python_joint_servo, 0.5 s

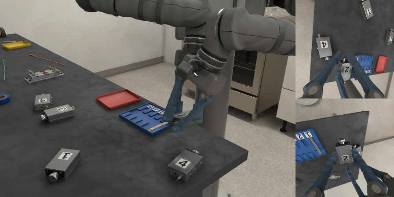R joints 91 22 -98 110 -145 100 -87, 529 -27 94, 39 -2 -92, 50 84 19, 49. L joints 73 17 -71 80 -125 93 -2, 596 -47 97, 4 -42 -91, -55 -77 33, 22. Camera 1195 77 437, -87 -28 -41, -30 95 -1
right.servo_j([1.597, 0.386, -1.718, 1.925, -2.532, 1.743, -1.517])
right.gripper.move(0.049)
left.servo_j([1.279, 0.301, -1.237, 1.395, -2.188, 1.623, -0.039])
left.gripper.move(0.022)

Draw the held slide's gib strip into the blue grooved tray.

right.servo_j([1.601, 0.386, -1.717, 1.929, -2.531, 1.747, -1.516])
right.gripper.move(0.039)
left.servo_j([1.274, 0.308, -1.238, 1.410, -2.189, 1.621, -0.032])
left.gripper.move(0.000)
